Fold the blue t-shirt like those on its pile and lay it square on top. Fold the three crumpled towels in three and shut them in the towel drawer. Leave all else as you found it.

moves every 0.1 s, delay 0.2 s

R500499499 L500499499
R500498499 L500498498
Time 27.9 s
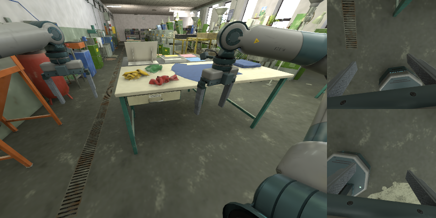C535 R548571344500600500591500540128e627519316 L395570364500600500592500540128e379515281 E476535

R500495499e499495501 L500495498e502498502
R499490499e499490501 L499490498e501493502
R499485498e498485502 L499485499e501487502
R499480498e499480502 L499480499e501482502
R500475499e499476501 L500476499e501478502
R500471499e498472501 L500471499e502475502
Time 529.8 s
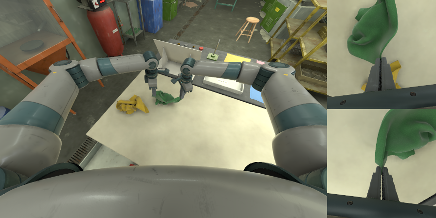C558 R531657370500600503472497596004e602573326 L482649370501600503509502400002e405574332 E500558

R521451486504515499500 L513462500504509499500
R522452485504514499500 L514460501504509499500
R523452486503514499500 L515459501504509498500
R524452487503515499500 L516459501504509498500
R525452489504515499500 L516459501504509498500e510477506
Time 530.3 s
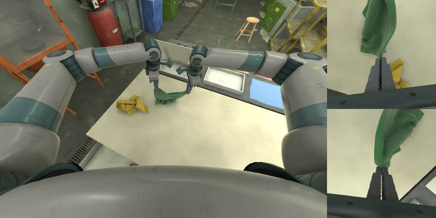C558 R540636365503600509493491599004e613562322 L488633370503600508496508400002e406566334 E500558

R524452490504514499500 L517458501505509499500e511474506
R524452492505512498500 L518457502506508499500
R524452493506511498500 L521457504507508499500
R524452494507510498500 L523456505507508498500
R525452494508509498500e517473485 L525454506508508498500
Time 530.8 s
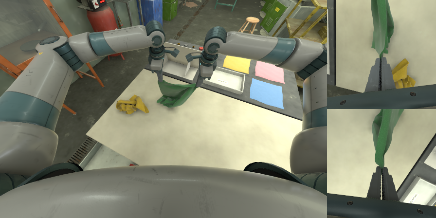C558 R550616361506599515512485598004e622552317 L495616371507599515484515402002e409555336 E500558

R525451495508509498500 L527453507508508498500
R526452494508509498500 L529453508509508498500
R526452494508509499500 L530452509509508498500
R526453495508509499500 L530453510509508498500
R525453496508509499500 L530453511508507498500
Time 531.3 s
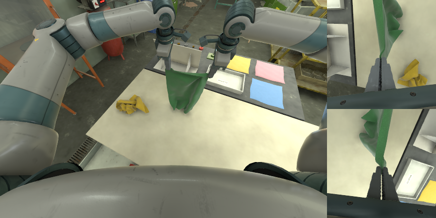C558 R561596359511596525525473593004e630540310 L506596375511596524474527407002e416545338 E500558

R524455496508508498500 L529454512509507498500e525473501
R523455497509507497500 L529455513509506498500
R524456501509506497500 L528456515510505498500
R525456506509504497500 L528457517510504497500
R526457511510503497500 L528457519510503497500
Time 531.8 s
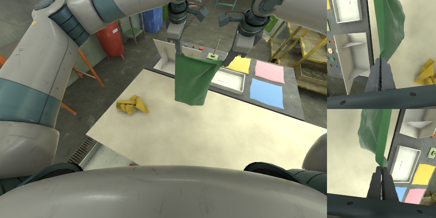C558 R572577358517592535534462586004e636532302 L519577380517592534465538414002e426534339 E500558

R527458515510503497500e508481484 L528458521510503497500
R525461517510503497500e506477484 L526461520510503497500
R522465517509503497500e505479486 L523465519509503497500
R517472514507502497500e503489492 L517472515508502497500
R512478511506502498500 L513478512506501498500
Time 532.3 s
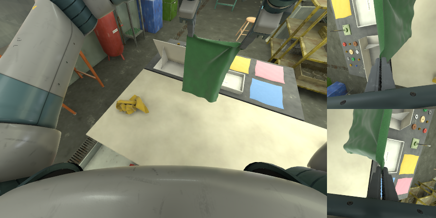C558 R583561364522586545536450578004e640525295 L532561389522587545463550422002e436525338 E500558

R507486506 L507486508504501499500
L503493503
hold
R499498499
hold
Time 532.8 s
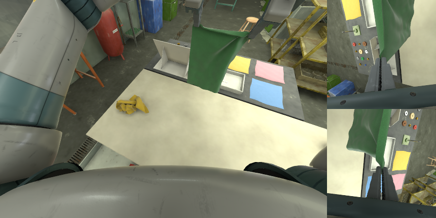C558 R587554367525583550537444574004e641522293 L536554393524583550463555426002e441521337 E500558

hold
hold
hold
hold
R498499498
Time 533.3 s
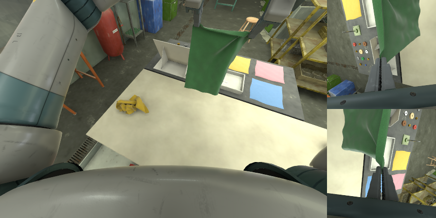C558 R588554368525583550537444574004e641522293 L536554393525583550463556426002e441521337 E500558

hold
hold
hold
hold
hold
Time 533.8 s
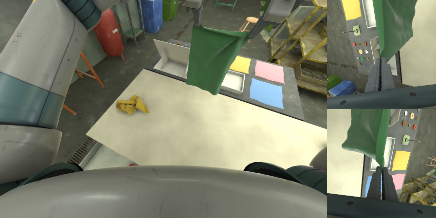C558 R587554367525583550537444574004e641522293 L536554393524583550463556426002e441521337 E500558

hold
hold
hold
hold
hold
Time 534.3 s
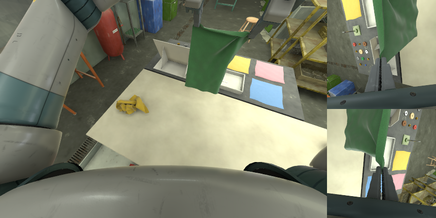C558 R587554367525583550537444574004e641522293 L536554393524583550463556426002e441521337 E500558

hold
hold
hold
hold
hold
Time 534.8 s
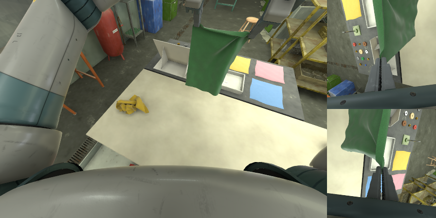C558 R587554367525583550537444574004e641522293 L536554393524583550463556426002e441521337 E500558

hold
hold
hold
hold
hold
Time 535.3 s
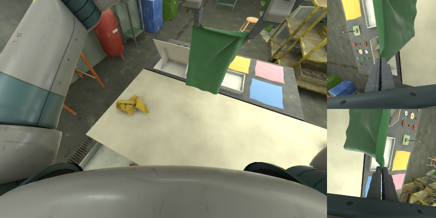C558 R587554367525583550537444574004e641522293 L536554393524583550463556426002e441521337 E500558

hold
hold
hold
hold
hold
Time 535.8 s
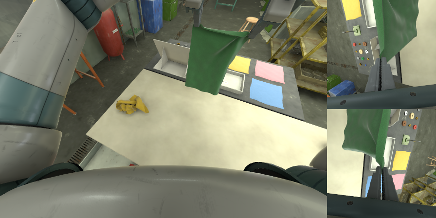C558 R587554367525583550537444574004e641522293 L536554393524583550463556426002e441521337 E500558

hold
hold
hold
hold
hold
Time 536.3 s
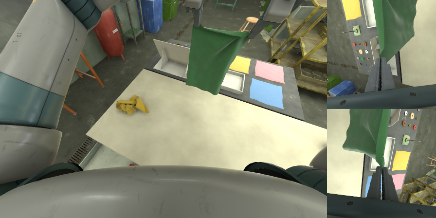C558 R587554367525583550537444574004e641522293 L536554393524583550463556426002e441521337 E500558

hold
hold
hold
hold
hold
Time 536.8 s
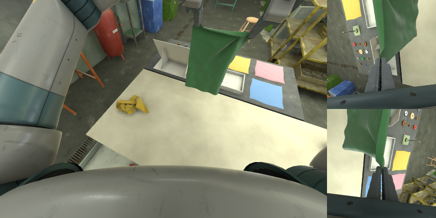C558 R587554367525583550537444574004e641522293 L536554393524583550463556426002e441521337 E500558

hold
hold
hold
hold
hold
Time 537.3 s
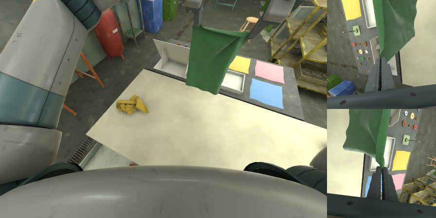C558 R587554367525583550537444574004e641522293 L536554393524583550463556426002e441521337 E500558

hold
hold
hold
hold
hold
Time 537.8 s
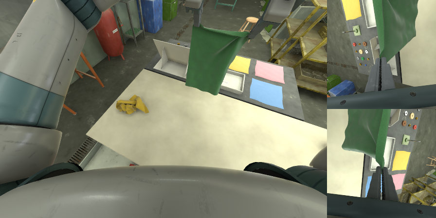C558 R587554367525583550537444574004e641522293 L536554393524583550463556426002e441521337 E500558

hold
hold
hold
hold
R500502501501500499500 L499502501501500499500
R501506503 L501506504502500499500
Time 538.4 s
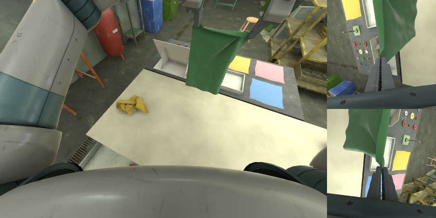C558 R587554367525583550537444574004e641522293 L536554393524583550463556426002e441521337 E500558

R503513506502500499500 L502511507502500499500
R504517508503500499500 L503514509503500499500
R505521510504500499500 L504518511503500498500
R506523511504500498500 L504520512504500498500
R506525512504500498500 L504520513504500498500
